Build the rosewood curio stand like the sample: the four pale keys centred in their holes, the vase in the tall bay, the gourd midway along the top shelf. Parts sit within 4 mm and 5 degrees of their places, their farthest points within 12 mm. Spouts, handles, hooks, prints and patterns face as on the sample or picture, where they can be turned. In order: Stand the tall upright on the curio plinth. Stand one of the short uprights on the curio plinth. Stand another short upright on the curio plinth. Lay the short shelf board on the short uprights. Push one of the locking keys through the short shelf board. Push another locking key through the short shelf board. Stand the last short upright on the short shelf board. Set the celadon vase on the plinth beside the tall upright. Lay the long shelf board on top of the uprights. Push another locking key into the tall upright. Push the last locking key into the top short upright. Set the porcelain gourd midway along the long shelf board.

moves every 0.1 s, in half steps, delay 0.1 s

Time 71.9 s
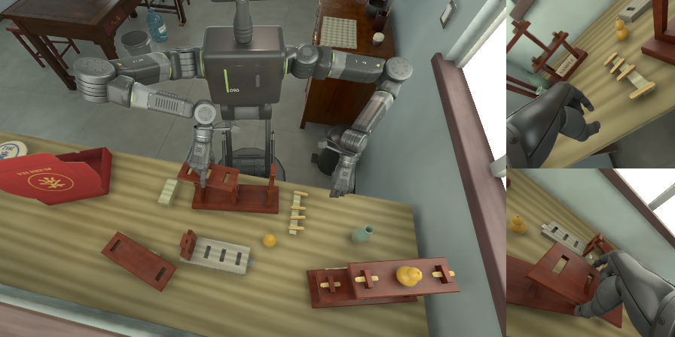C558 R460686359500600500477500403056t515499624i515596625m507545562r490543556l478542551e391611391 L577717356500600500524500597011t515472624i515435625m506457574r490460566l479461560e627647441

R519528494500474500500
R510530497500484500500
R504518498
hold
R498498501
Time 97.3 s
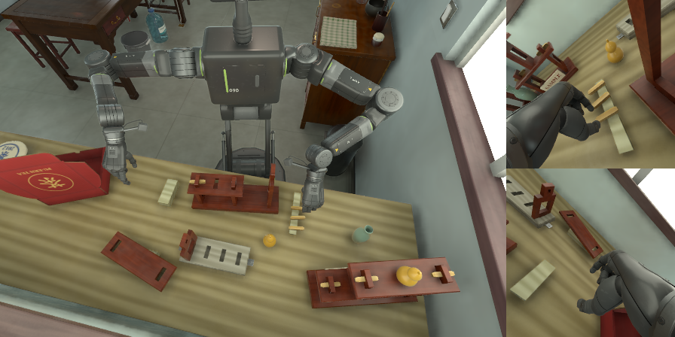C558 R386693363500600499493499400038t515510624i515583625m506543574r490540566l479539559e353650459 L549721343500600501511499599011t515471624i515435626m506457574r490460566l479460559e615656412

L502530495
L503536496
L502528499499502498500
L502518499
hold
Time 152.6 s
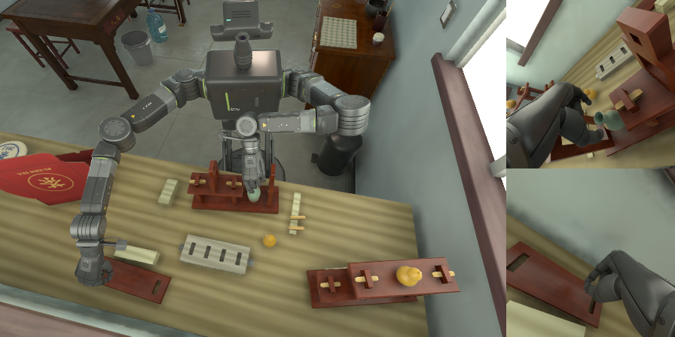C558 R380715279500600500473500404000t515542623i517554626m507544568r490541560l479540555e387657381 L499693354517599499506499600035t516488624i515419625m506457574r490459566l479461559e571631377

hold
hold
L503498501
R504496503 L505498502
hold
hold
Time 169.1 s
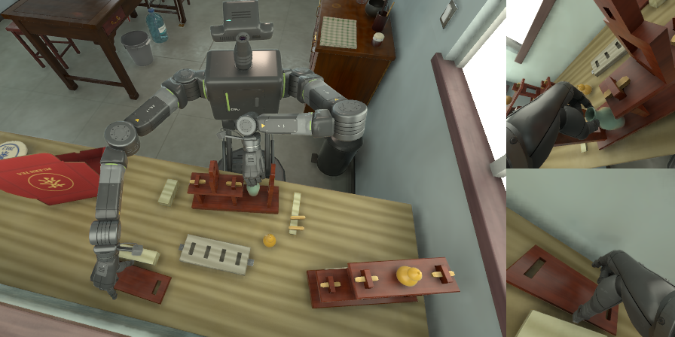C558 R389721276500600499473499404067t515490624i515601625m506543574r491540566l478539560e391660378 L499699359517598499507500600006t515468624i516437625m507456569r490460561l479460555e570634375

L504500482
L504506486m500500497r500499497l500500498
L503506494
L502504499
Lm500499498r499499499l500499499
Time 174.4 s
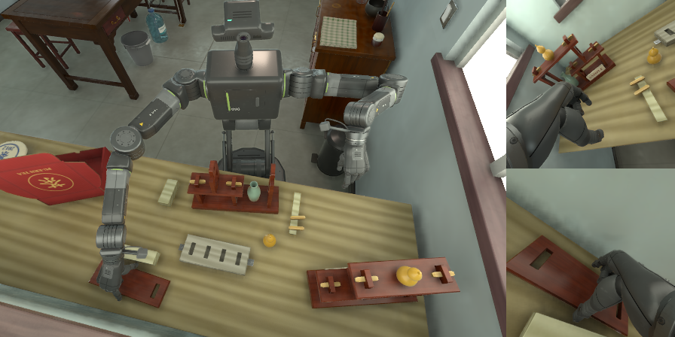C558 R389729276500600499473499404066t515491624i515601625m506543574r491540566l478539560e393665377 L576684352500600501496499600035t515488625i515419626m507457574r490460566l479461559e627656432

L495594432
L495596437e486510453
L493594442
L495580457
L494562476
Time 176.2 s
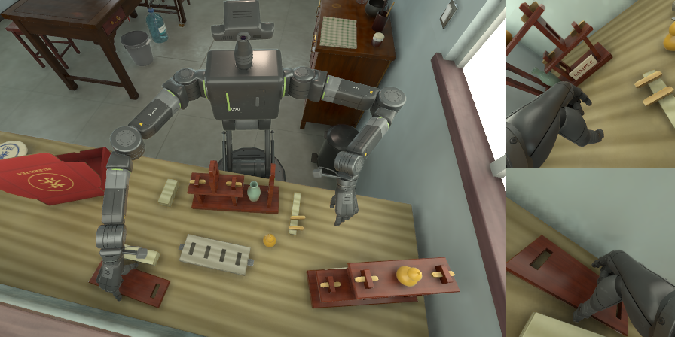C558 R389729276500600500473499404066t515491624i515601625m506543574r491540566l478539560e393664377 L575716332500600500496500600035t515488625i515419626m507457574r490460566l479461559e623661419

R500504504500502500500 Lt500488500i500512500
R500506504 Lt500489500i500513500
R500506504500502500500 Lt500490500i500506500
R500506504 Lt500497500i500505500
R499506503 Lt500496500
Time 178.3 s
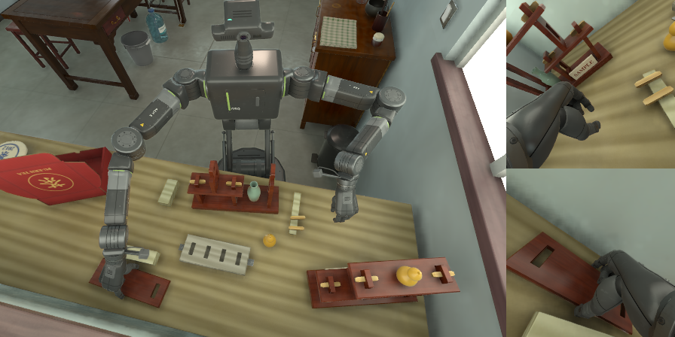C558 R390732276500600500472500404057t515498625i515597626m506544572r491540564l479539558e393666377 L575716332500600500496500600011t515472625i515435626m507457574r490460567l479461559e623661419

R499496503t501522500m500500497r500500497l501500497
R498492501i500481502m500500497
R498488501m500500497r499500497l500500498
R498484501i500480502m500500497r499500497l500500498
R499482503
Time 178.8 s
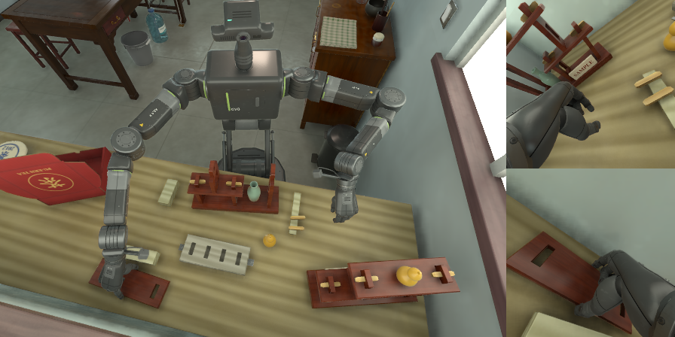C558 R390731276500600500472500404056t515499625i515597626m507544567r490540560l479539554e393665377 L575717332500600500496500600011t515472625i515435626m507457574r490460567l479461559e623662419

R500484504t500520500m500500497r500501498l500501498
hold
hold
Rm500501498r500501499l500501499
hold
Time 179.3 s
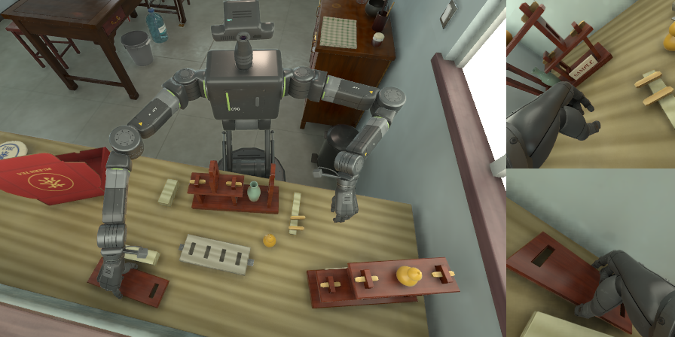C558 R389729276500600500472500404056t515499625i515597626m507544564r490541558l479540552e392664377 L575716332500600500496500600011t515472625i515435626m507457574r490460567l479461559e623661419

R501492502
R501478502r500501499l500501499
R501460502
R506442506
R514430513r499502499
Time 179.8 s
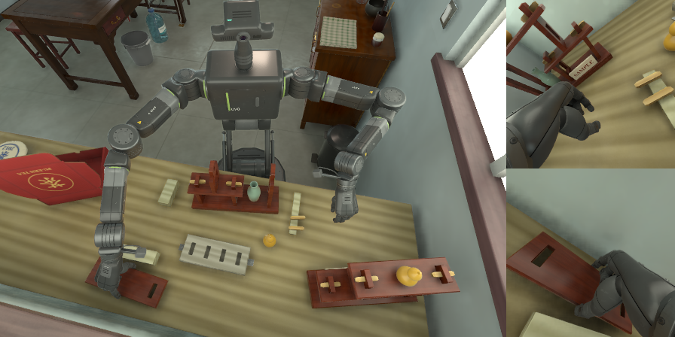C558 R389725276500600500472499404056t515499625i515597626m507545562r490542556l478542551e392662377 L575716332500600500496500600011t515472625i515435626m507457574r490460567l479461559e623661419

R531424524500498500500e479446516
R550422537
R568428545502496499500
R572434549502494499500
R575440550
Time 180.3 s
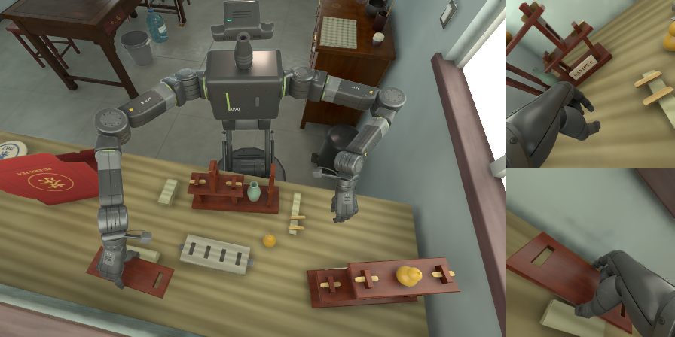C558 R400708283500600500474500404056t515499625i515597626m507545562r490543555l478542551e386650383 L575716332500600500496500600011t515472625i515435626m507457574r490460567l479461559e623662419

R578442551500494500500
R578444551
R578446551500494500500
R579444553502494499500
R579444553502494499500
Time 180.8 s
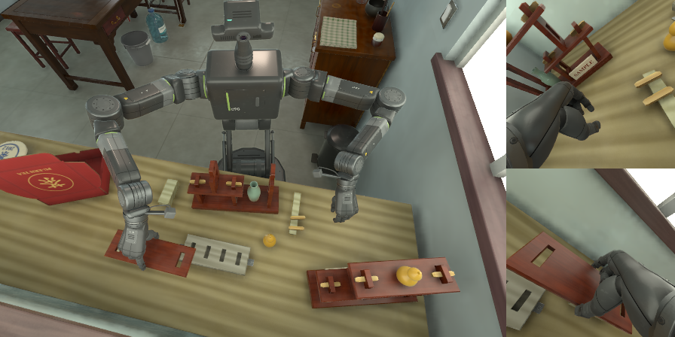C558 R417696294499600499477499403056t515499625i515597626m507545562r490543555l478542551e383641387 L575716332500600500496500600011t515472625i515435626m507457574r490460567l479461559e623662419

R578444551e515462503
R578446551500496500500e516460505
R576444552500494500500e520460503
R577446554502494499500e523462501
R576444552502494499500
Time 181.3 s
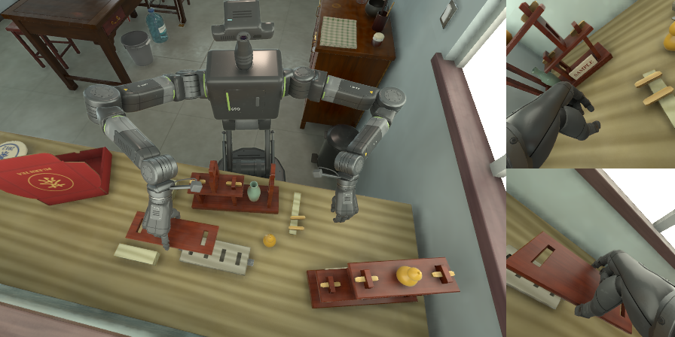C558 R439682308500600499482499402056t515499625i515597626m507545562r490543555l478542551e386632389 L575717332500600500496500600011t515472625i515435626m507457574r490460567l479461559e623662419

R579446553
R577448554500496500500
R576450556500494500500
R574450560500494500500
R574454564502494499500
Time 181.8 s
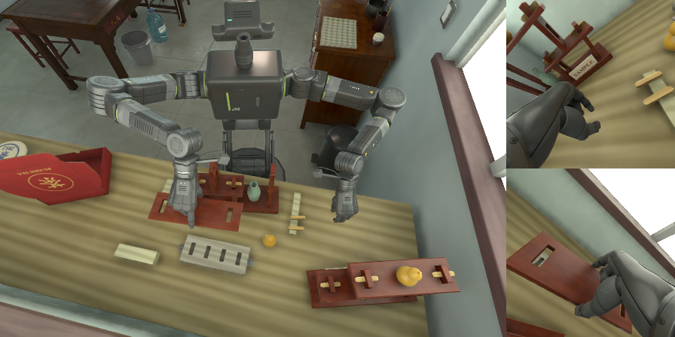C558 R458670321500600500486500401056t515499625i515597626m507545562r490543555l478542551e393623389 L575716332500600500496500600011t515472625i515435626m507457574r490460567l479461559e623662419

R572460570
R569464572500496500500e538460507
R566468576500496500500e539460508
R565472578500494500500e539464508
R565480581e541468508
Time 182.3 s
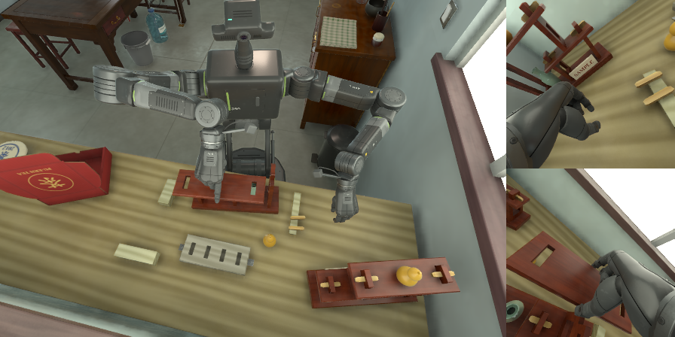C558 R476661338500600500490500401056t515499625i515597626m507545562r490543555l478542551e402613390 L575716332500600500496500600011t515472625i515435626m507457574r490460567l479461559e623661419

R562486580500496500500e542470507
R554500573502496499500e540474506
R544512560502496499500
R526522538
R511526519
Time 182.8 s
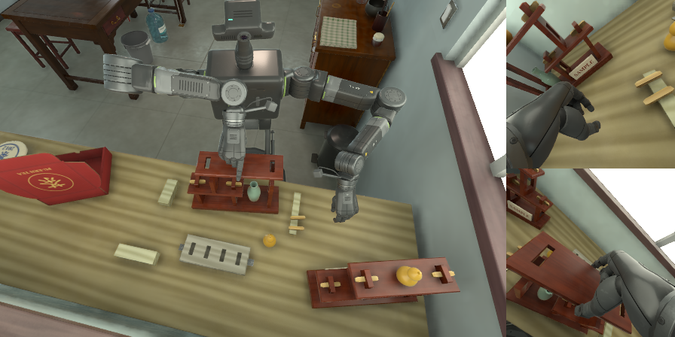C558 R490661355500600500493500400056t515499625i515597626m507545562r490543555l478542551e412607391 L575716332500600500496500600011t515472625i515435626m507457574r490460567l479461559e623661419

R501518506
R499506503
hold
hold
hold
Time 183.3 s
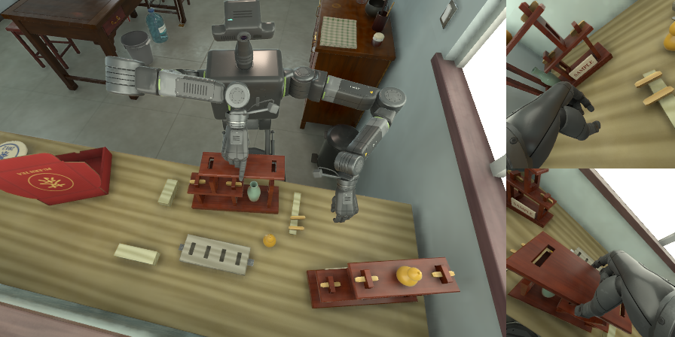C558 R490665356500600500493500400056t515499625i515597626m507545562r490543555l478542551e413607390 L575717332500600500496500600011t515472625i515435626m507457574r490460567l479461559e623662419

hold
R496496500
hold
hold
hold
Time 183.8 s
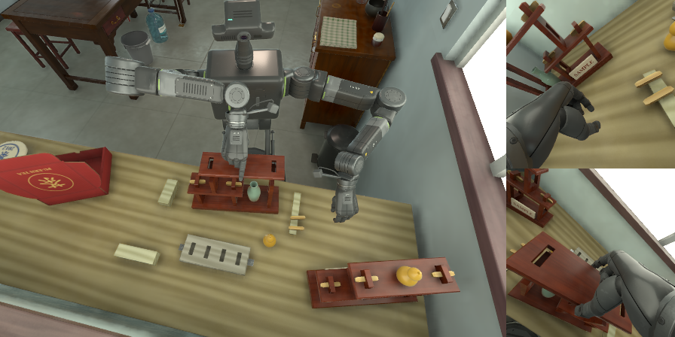C558 R490665356500600500493500400056t515499625i515597626m507545562r490543555l478542551e413607390 L575716332500600500496500600011t515472625i515435626m507457574r490460567l479461559e623662419

hold
R497498504
R497502504498500501500
hold
R496504502
R496504502
R496506502
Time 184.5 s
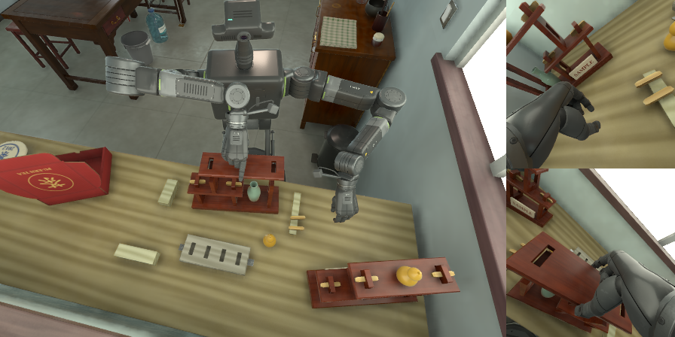C558 R490666356499600500493500400056t515499625i515597626m507545562r490543555l478542551e413607390 L575716332500600500496500600011t515472625i515435626m507457574r490460567l479461559e623661419

R496504502
R495502503
R495502503
R496502502
R499502503
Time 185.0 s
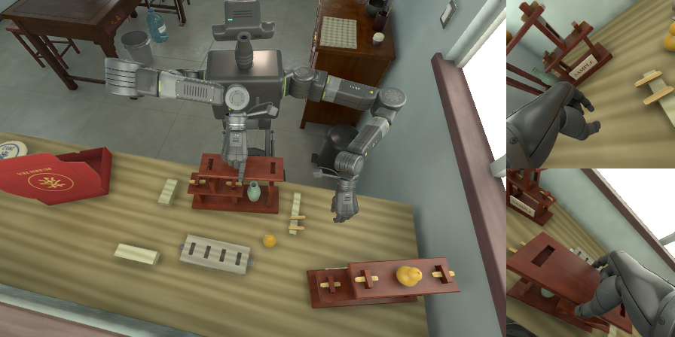C558 R490667356499600500493500400056t515499625i515597626m507545562r490543555l478542551e413608390 L575716332500600500496500600011t515472625i515435626m507457574r490460567l479461559e623661419

R502504504
R502504504
R499504503
R496502502
R495504503
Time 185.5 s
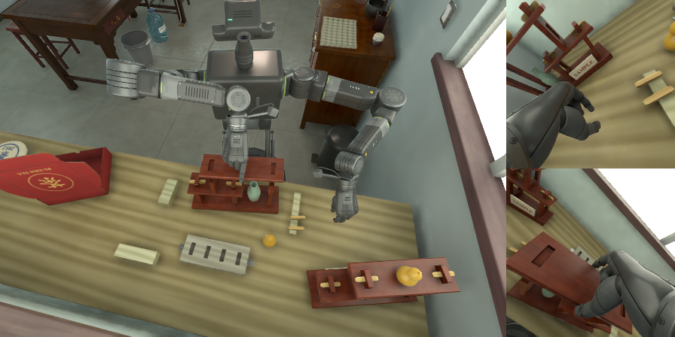C558 R490669356499600500493500400056t515499624i515597626m507545562r490543555l478542551e413608389 L575717332500600500496500600011t515472625i515435626m507457574r490460567l479461559e623662419

R496506502
R496508502
R496510502
R496508502
R497506504
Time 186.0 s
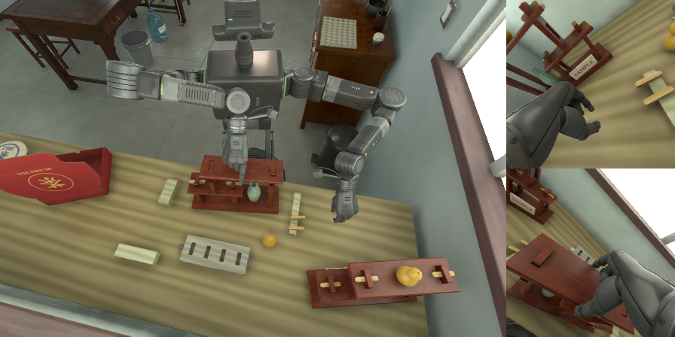C558 R490671356499600500493500400056t515499624i515597626m507545562r490543555l478542551e413609388 L575717332500600500496500600011t515472625i515435626m507457574r490460567l479461559e623662419

R499508503
R499508503
R499510503
R496508502
R496506502
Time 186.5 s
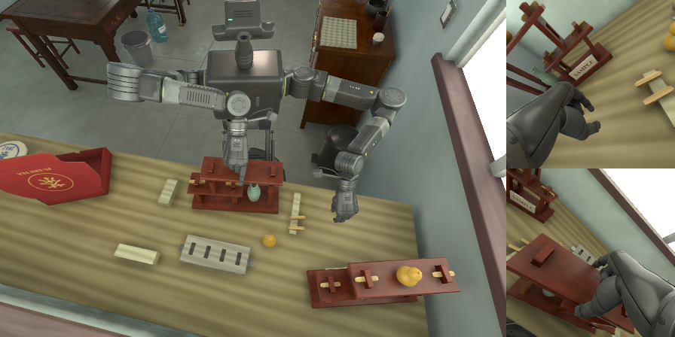C558 R490674356499600500493500400056t515499624i515597626m507545562r490543555l478542551e414610387 L575717332500600500496500600011t515472625i515435626m507457574r490460567l479461559e623662419

R495506503
R495510503
R495512503
R496512502
R496508502
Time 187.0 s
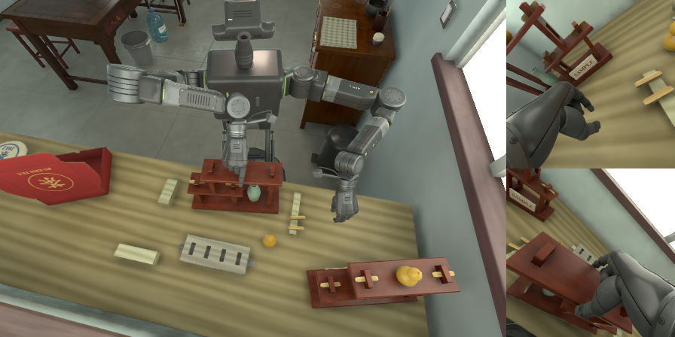C558 R490676356499600500493500400056t515499624i515597626m507545562r490543555l478542551e413611387 L575717332500600500496500600011t515472625i515435626m507457574r490460567l479461559e623662419

R496510502
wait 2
R496506502
R496502502
R496498502
R496496502
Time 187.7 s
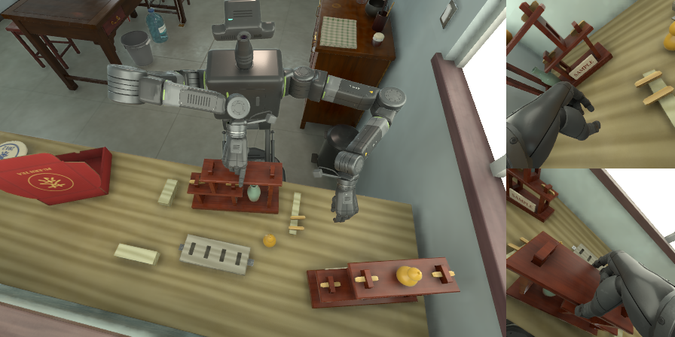C558 R490676356500600499493499400056t515499624i515597626m507545562r490543555l478542551e413611387 L575717332500600500496500600011t515472625i515435626m507457574r490460567l479461559e623662419

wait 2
Rt500510501i500490502
Rt499500500i499500500
Rt500499500i500501500
Rt500498500i500501500
Rt500498500i500501500
Rt500498500i500502499
Rt500492499i500505498m500499504r500498504l501498502
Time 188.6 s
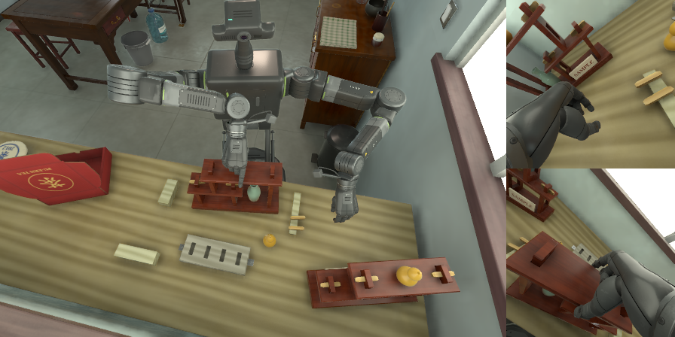C558 R489676356499600500493500400061t515496624i515599626m507545562r490543555l478542551e413611387 L575716332500600500496500600011t515472625i515435626m507457574r490460567l479461559e623661419

Ri500505498m500499506l500499503
Rm500501507r500498507l501498506
Rm500500506r500500504l500499503
Rm500500506r500500503
Rr500500502l501499503
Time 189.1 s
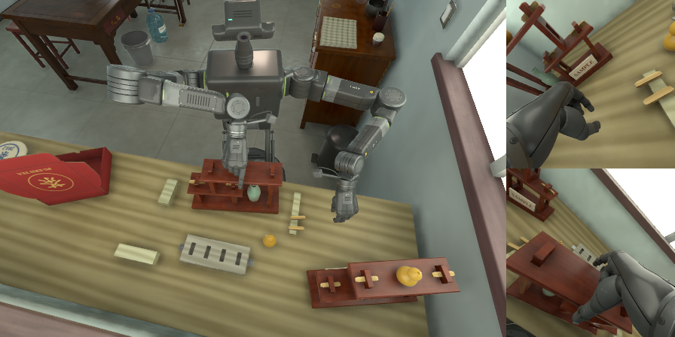C558 R489676356499600500493500400071t515488623i515604624m507545570r490541562l478540556e413611387 L575716332500600500496500600011t515472625i515435626m507457574r490460567l479461559e623662419

Rr500500502
Rr500500502
Rr500500502l500500502
hold
Rr500499501
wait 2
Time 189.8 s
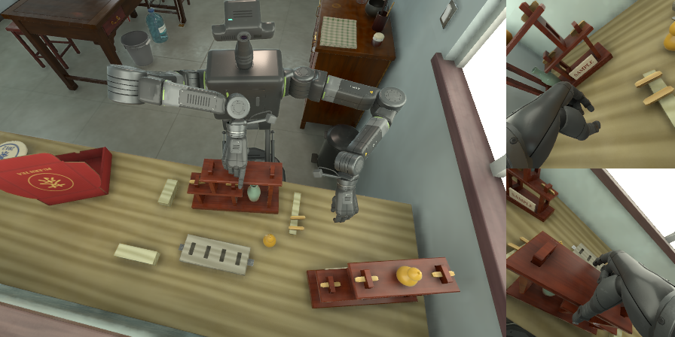C558 R489676356499600500493500400071t515488623i515604624m507544574r490540566l478539560e413611387 L575716332500600500496500600011t515472625i515435626m507457574r490460567l479461559e623662419

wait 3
R499488503
R499470503
R499456503
R496450502e499480519
R496460502
R496476502
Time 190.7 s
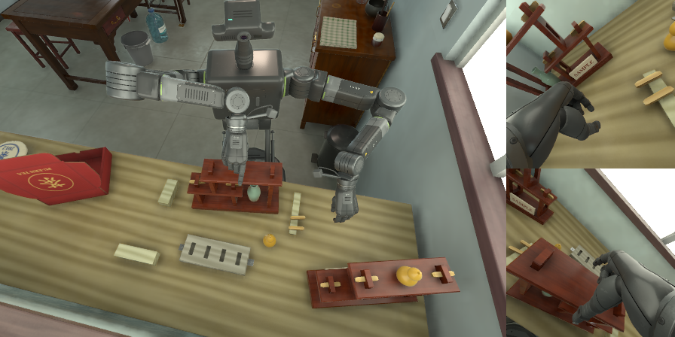C558 R490670356500600500493500400071t515488623i515604624m507544574r490540566l478539560e413609389 L575716332500600500496500600011t515472625i515435626m507457574r490460567l479461559e623661419

hold
hold
hold
R481492503t500502501i500491502
R463484504500498500500t500508501i500486502
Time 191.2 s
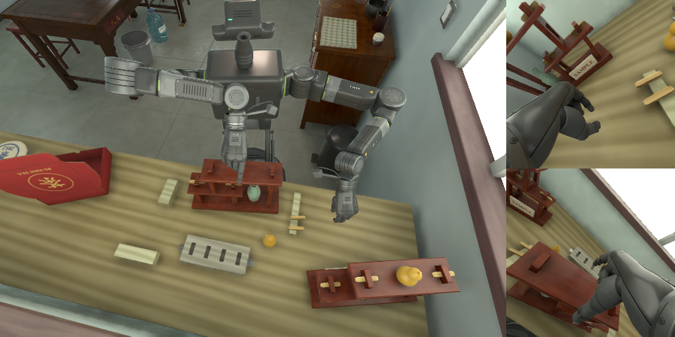C558 R489666356499600500493500400071t515488623i515604624m507544574r490540566l478539560e412607390 L575717332500600500496500600011t515472625i515435626m507457574r490460567l479461559e623661419

R441476505500496500500t500512501i500483501
R426474506t500513501i500488500
R417476507500496500500i500489500
R413480507500496500500i500488500
R411490508500494500500t500503498i500488500e417528543
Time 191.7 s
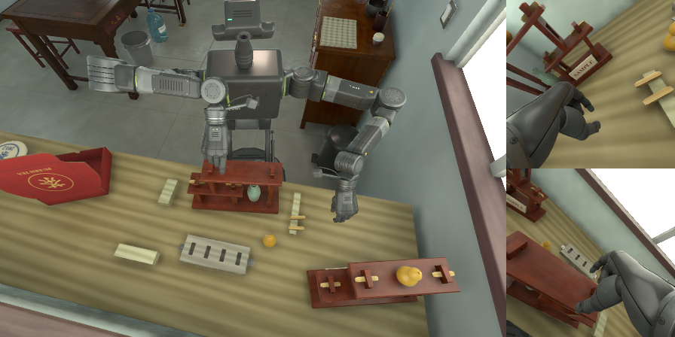C558 R474661357500600500496500400045t515504626i515583625m507544574r490540566l478539560e398610395 L575716332500600500496500600011t515472625i515435626m507457574r490460567l479461559e623661419

R413502507t500507499i500488500
R417520507500496500500t500510500i500489500
R423536505500496500500t500511500i500495500
R432554505500496500500t500511500i500495500
R440564503t500510500
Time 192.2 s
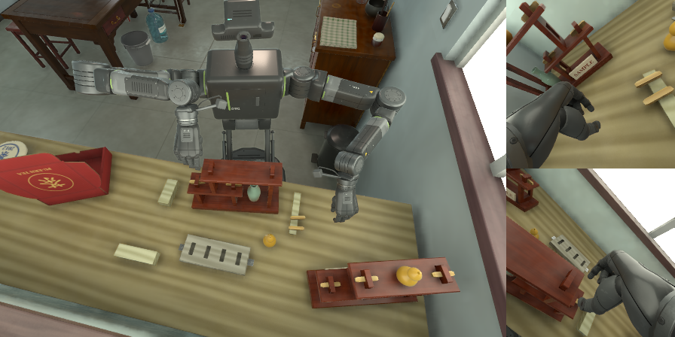C558 R454666358500600500500500400026t515514625i515568625m507544574r490540566l478539560e379620405 L575716332500600500496500600011t515472625i515435626m507457574r490460567l479461559e623661419

R447572504500498500500t500511500
R456574503t500501499i500497499e462548523
R463576504500498500500t500507499i501491498m500500499r500500499l501500499
R472572504t500504500i500501500m500500501r500500501l501500500
R483556502t500505500i500497500m499500500r501500500
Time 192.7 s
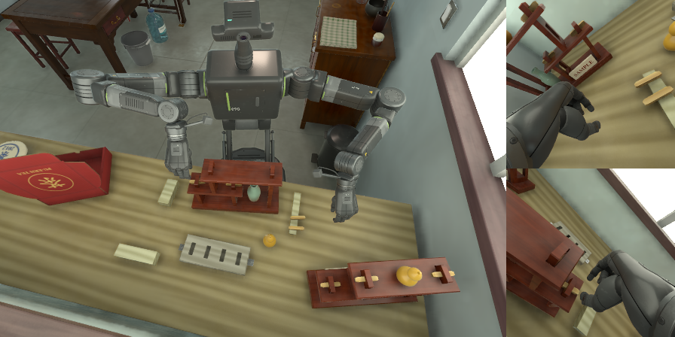C558 R442684358500600500502500400013t515525624i516561624m507544573r490540565l479539559e368633410 L575716332500600500496500600011t515472625i515435626m507457574r490460567l479461559e623662419

R491540500t501511498i501493498m500500498r500500498l500501498
R496522502t500501500i500501500m499500500r499500500l500501500
Ri500505501m500500501r500500501
Ri499508502l500500501
hold
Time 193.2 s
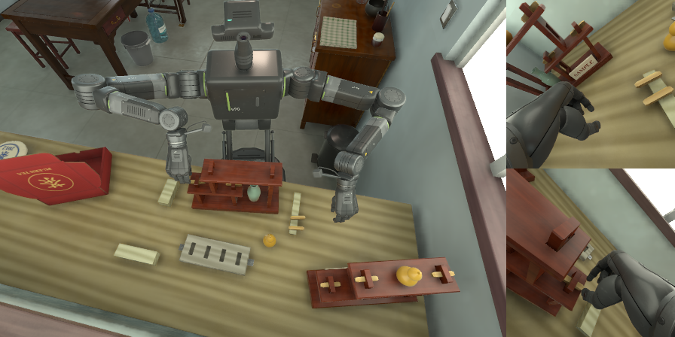C558 R441691358500600500502500400008t515530624i516563625m506544574r490540566l479540559e365638411 L575716332500600500496500600011t515472625i515435626m507457574r490460567l479461559e623662419

hold
R501512502
R501526502
R501534502
R501528502
R499516503
